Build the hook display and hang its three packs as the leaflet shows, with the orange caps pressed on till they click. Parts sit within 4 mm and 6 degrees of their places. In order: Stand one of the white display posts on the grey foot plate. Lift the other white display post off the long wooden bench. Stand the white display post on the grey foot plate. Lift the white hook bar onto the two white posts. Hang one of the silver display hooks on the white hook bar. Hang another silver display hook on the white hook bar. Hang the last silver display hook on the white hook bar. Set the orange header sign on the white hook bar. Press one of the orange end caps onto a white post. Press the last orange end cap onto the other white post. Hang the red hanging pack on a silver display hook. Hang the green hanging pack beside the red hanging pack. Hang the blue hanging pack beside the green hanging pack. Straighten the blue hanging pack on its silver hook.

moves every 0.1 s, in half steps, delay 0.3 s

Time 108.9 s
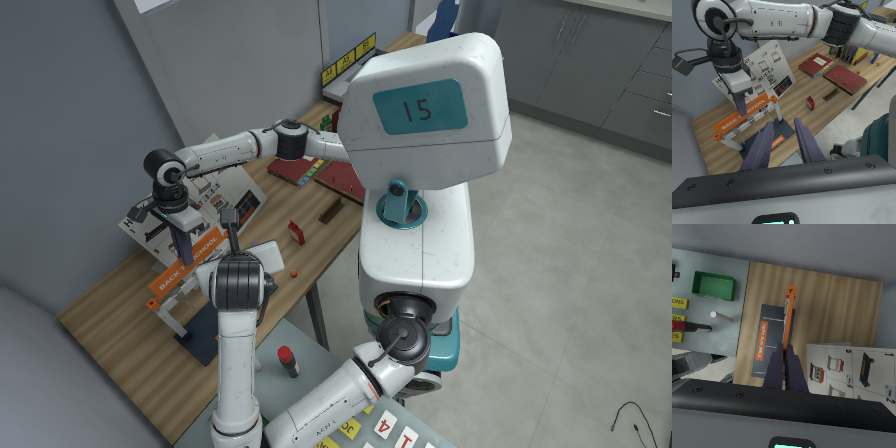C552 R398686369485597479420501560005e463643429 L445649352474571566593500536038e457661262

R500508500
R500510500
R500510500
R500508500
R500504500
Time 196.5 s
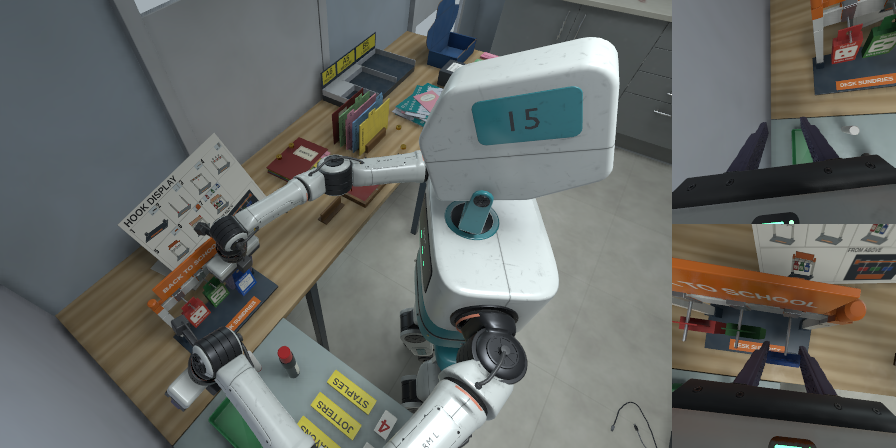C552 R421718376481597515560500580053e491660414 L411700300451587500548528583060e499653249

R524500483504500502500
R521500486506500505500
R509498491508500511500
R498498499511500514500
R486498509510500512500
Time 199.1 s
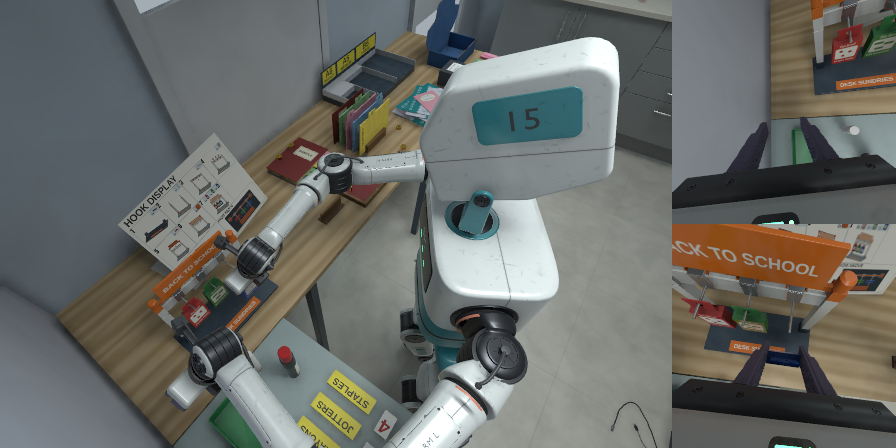C552 R424717373464589528560499580053e491661417 L411700300451587500548528583060e499653249

R490500506
R496500503
hold
hold
R499500502
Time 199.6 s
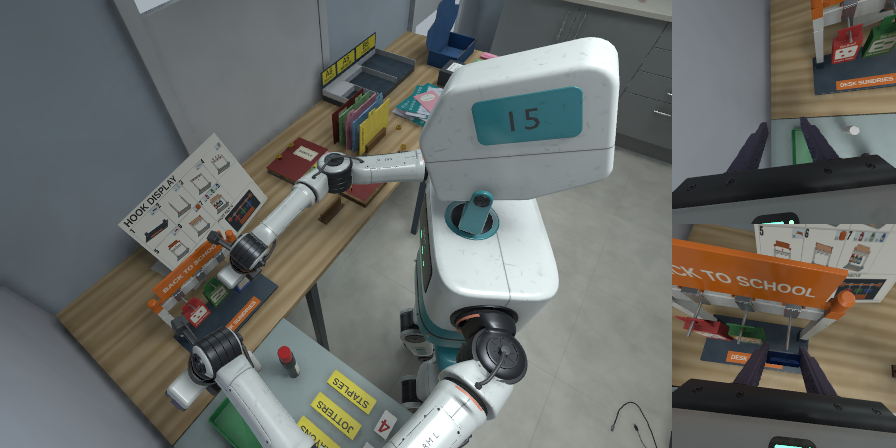C552 R420717376463589528560499580053e491661417 L411700300451587500548528583060e499653249

R498498504
R498496504
R496496503498498499500
R495498504
R495500506
R493500505
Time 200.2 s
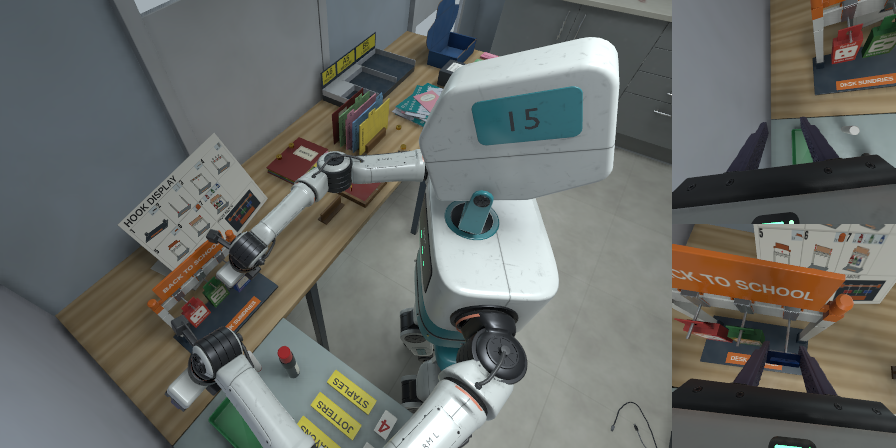C552 R419716377463589528559499581053e491660417 L411700299451587500548528583060e499653249

R492500507
R493500505
R492500507
R493500505
R493500505
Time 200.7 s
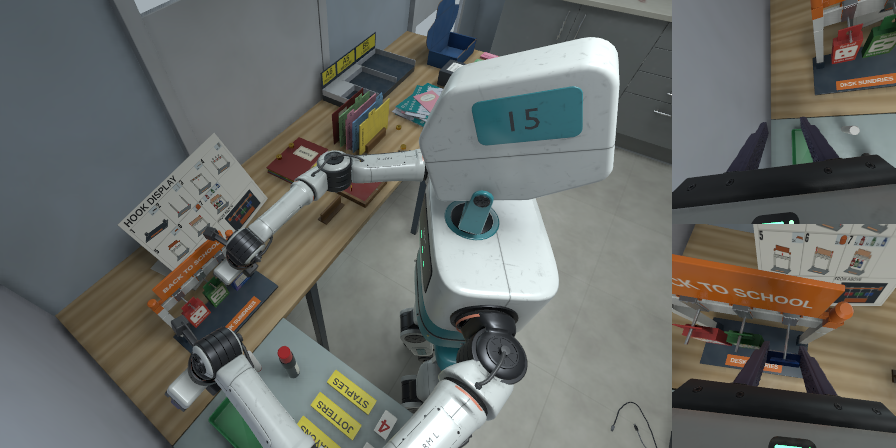C552 R417716379463589527559500581053e491660418 L411700300451587500548528583060e499653249

R491500504
R491500504
R493500505
R493502505
R493502505
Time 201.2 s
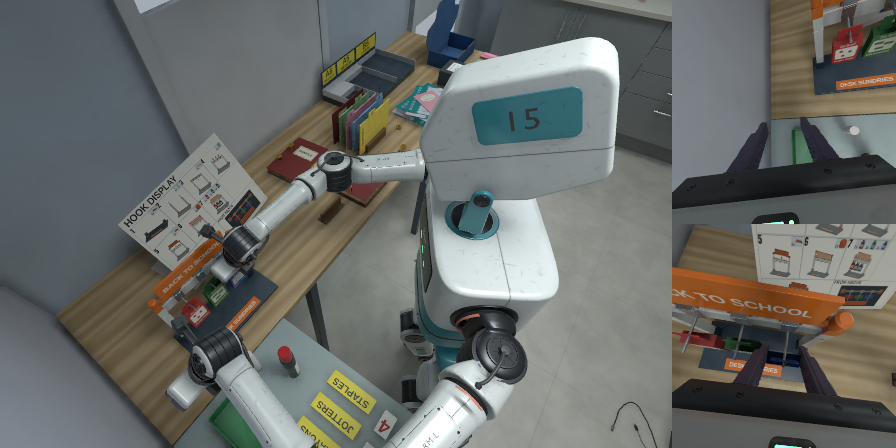C552 R415716380463589527559499581053e491660417 L411700300451587500548528583060e499653249

R495502504
R496502503
R495502504
R496502503
hold
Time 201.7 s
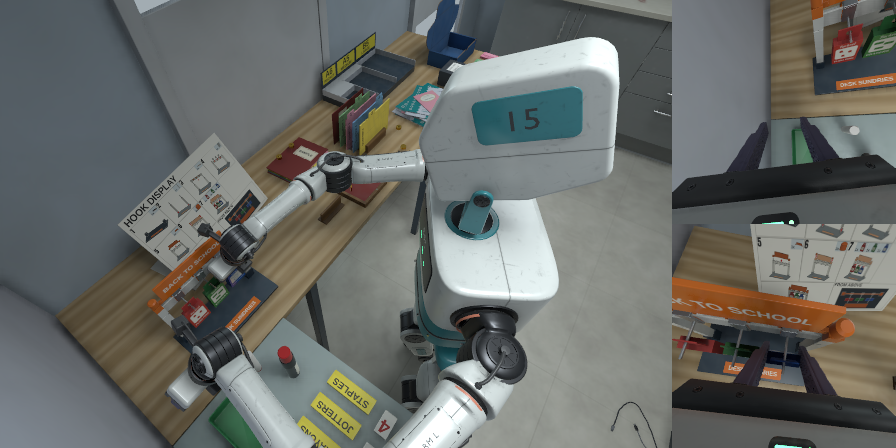C552 R414717381463589527559499581053e491660417 L411700300451587500548528583060e499653249

hold
hold
R500500500500500500507
hold
hold
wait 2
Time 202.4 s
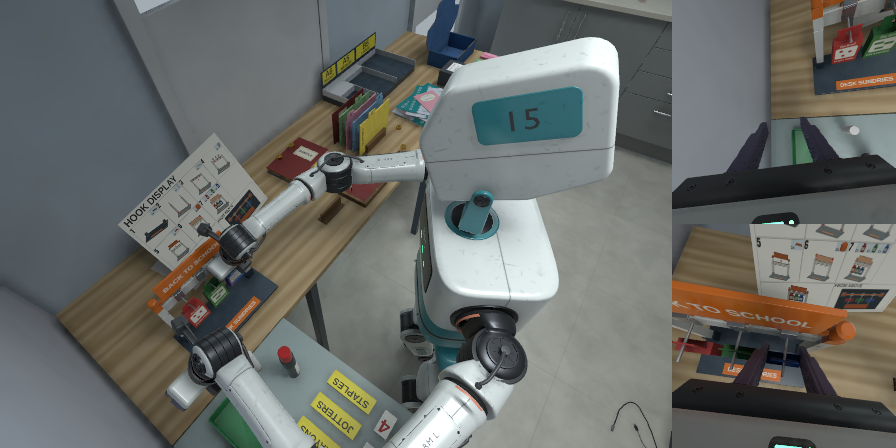C552 R413717382463589527559499581053e491660417 L411700300451587500548528583060e499653249

hold
hold
hold
hold
hold
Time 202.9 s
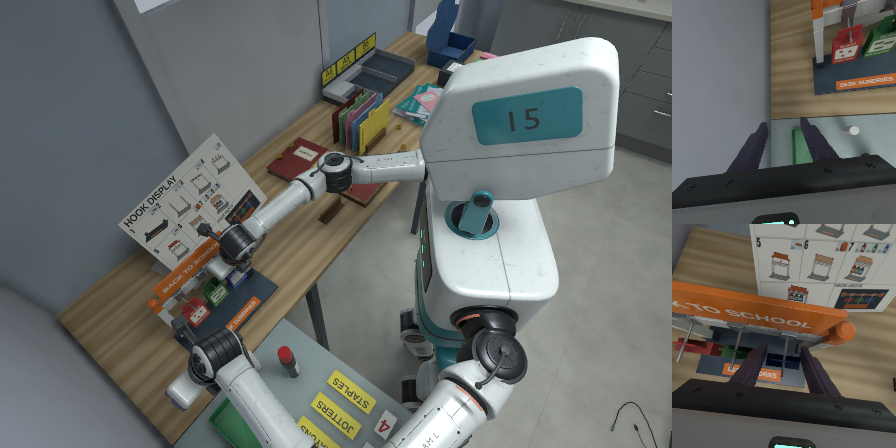C552 R413717382463589527559499581060e491660417 L411700300451587500548528583060e499653249

hold
hold
hold
hold
hold
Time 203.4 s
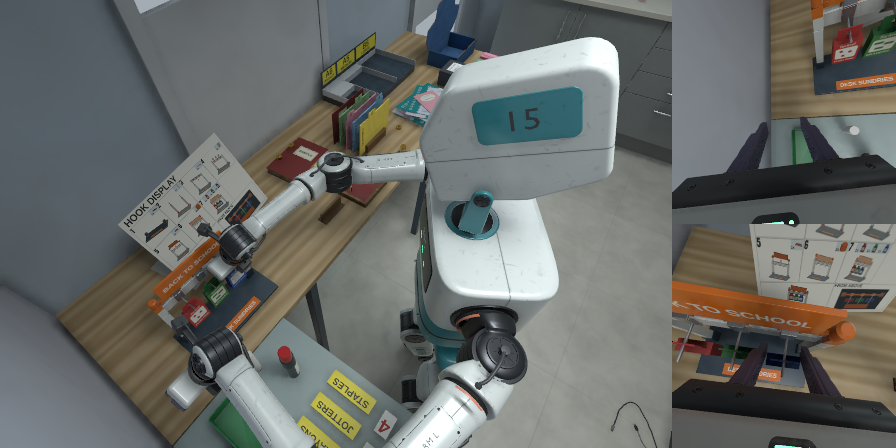C552 R413717382463589527559499581060e491660417 L411700300451587500548528583060e499653249

hold
hold
hold
R500500500500500500491
hold
